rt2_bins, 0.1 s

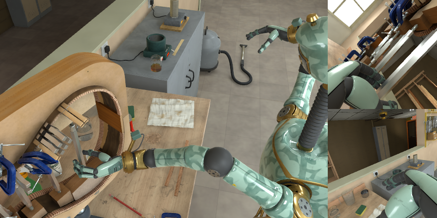R 250 -327 1424, 73 38 -56, 49 -87 5, 81, tips 13 -10 103, 18 89 104, 3 90 105. L 643 221 1275, 99 -10 6, -10 -99 5, 27, tips 13 -20 105, 18 -59 106, 3 -59 105. Camera 247 673 1921, 24 -73 -64, -95 -32 0

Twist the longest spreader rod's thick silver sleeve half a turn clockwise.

0 128 129 128 128 128 128 0 128 128 128 128 128 128 128 128 128 128 128 128 128 128 135 170 128 128 128 128 128 128 128 128 128
